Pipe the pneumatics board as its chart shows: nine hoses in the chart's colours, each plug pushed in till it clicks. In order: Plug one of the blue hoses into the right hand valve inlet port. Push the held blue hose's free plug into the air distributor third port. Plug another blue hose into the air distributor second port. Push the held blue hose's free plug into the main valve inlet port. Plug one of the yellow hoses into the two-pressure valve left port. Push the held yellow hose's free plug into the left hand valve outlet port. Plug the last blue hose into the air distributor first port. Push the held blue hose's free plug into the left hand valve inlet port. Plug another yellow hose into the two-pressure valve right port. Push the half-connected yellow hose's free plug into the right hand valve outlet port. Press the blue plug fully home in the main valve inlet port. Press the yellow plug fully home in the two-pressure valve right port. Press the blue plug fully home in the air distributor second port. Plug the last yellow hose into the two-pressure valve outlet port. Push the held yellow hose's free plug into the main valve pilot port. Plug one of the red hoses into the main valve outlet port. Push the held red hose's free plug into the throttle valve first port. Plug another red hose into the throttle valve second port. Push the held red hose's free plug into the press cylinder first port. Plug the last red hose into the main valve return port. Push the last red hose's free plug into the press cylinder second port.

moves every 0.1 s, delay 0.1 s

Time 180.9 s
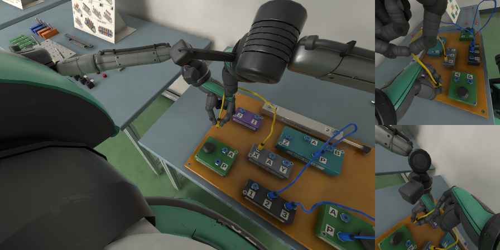C556 R518572325502599511512489599000t518539607i519553608m507544567r490542559l478540554e592535256 L518602322497593463400496498005t515464624i523447625m506441625r490460564l479461558e413552323 E535552

Lt500490497i499506498m499506497r500500497l501500497
R505502496499503500500 L502499497t500489497l500500498
R516506489498508501500 L507499492502501498500m500507498r500500497l500500498
R525509480497511501500 L511500482504502496500t501489496l500500498
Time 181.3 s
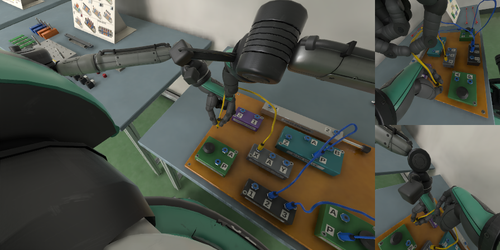C556 R519572324503599511513489599000t518539607i519553608m507544567r490542559l478540554e592535256 L518602322497593463400496498004t515464624i523448625m506441625r490460561l479460555e413552323 E535552

R528510470496512501500 L513501472506502495500t501488496m500507497r500499497l500499498
R524511464496512501500i501496498 L509502467507502495500l500499498
R517514464496511501500t501505497m500500499e513505483 L502504467506502496500r500499498l500499498
R513517472496511500500t501506497i501495498m500501498r500500499l501501499e508505489 L498507475504502497500i499505498m500508497r500499499l500499498
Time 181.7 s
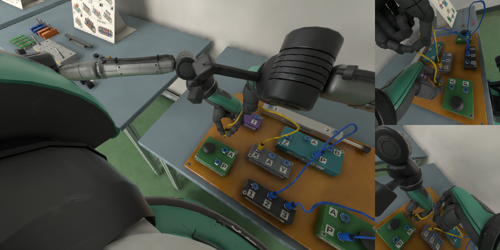C556 R530576313502600506530494595000t518539607i519553608m507544567r490542559l478540554e599538248 L523603311503595470400503501003t515463624i523448625m506441625r490459558l478459553e413554323 E535552

R512518483496512500500i501494497r500501498e504507494 L498508487t501488496r500499499
R510515493496509501500t501507496m500501498l500501498 L498507496500500499500t501487496r500498499
R505506498498504500500m500500498r500501498 L500503500m499508496
Rt500505497i500497498 L500501500
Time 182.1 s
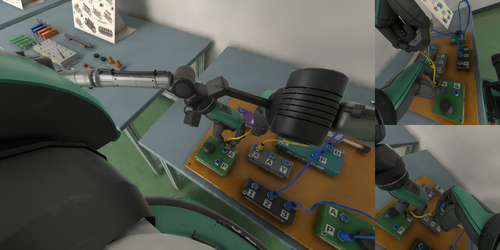C556 R535583304501600501545499589000t518539607i519553608m507545565r490543558l479541552e602541244 L522606305505596474400506503003t515463624i524448624m506441625r490458556l478458551e412554321 E535552

R500500499m500500501r500499500l501500501 Lt500486495m499509496
Rm500500502r500499502l501499502 Li498505498m500509496
Rt500504498 Lt500486495i498506498m500510496
Rm500499502 Lm500510495
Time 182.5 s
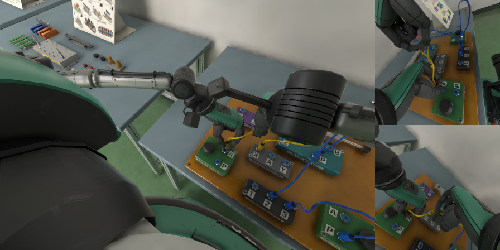C556 R536583304501600500546499589000t518539607i519553608m507545565r490542558l479541552e602541245 L522606304505596474400506503002t516462624i523449624m505441625r490457556l478458551e412554321 E535552

R500501500 L500500500501500500500
R500504500 L500501499503500500500
R500507500 L500502498503500499500
R500508500 L500503499
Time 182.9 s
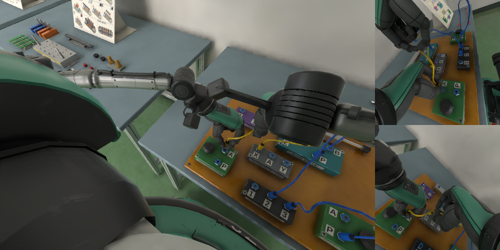C556 R536584304501600500545499589000t518539607i519553608m507544566r490542559l479541553e602541244 L522606304505597475400506503002t515463624i523449624m506442625r490457556l478458551e411554321 E535552

R500508500r500500501 L500504500501500500500
R500509500 L500505500
R500508500 L500504500t499485494i499504498
L500502500
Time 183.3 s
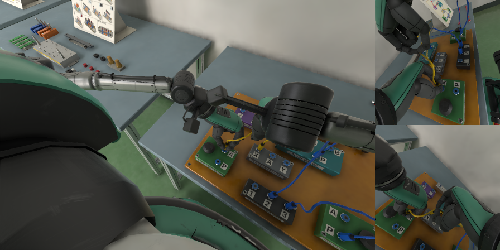C556 R536588304501600500545499589000t518539607i519553608m507544566r490542559l479541553e602543244 L522608304506597477400507503002t516463624i523449624m506442625r490457556l478458551e411555321 E535552

R500501500
hold
Lt498486495
L500501500
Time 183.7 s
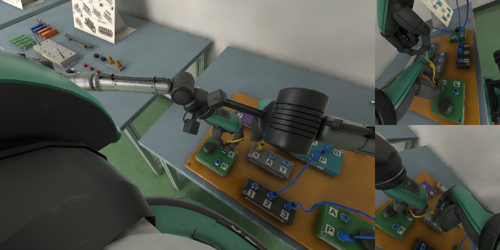C556 R536589304501600500545499589000t518539607i519553608m507544566r490542560l479541554e602544244 L522609304506597477400507503002t515462624i523449624m506442625r490457556l478458551e411555321 E535552

L500504500
L499508500
L499511500
R500500500 L499512500
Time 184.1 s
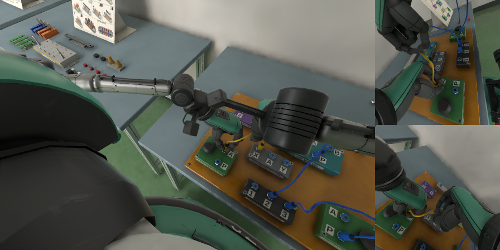C556 R536589304501600500545499589000t518539607i519553608m507544566r490542560l479541554e602544244 L522610304506597477400507503002t515462624i523449624m506442625r490457556l478458551e411555321 E535552

L499512500
L500510500
hold
hold
L499504501t501485495i499505499m500508498
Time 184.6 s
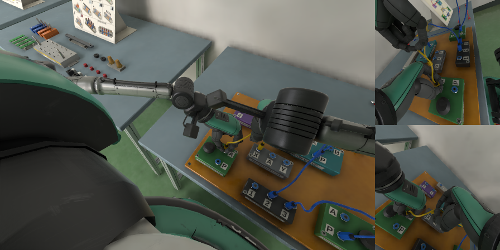C556 R536589304501600501545499589000t518539607i519553608m507544566r490542560l479541554e602544244 L522612305507597478400508503001t515462624i523450624m506442624r490457556l478458551e412556321 E535552

L499500501
L500499500
L500499500
L500499500
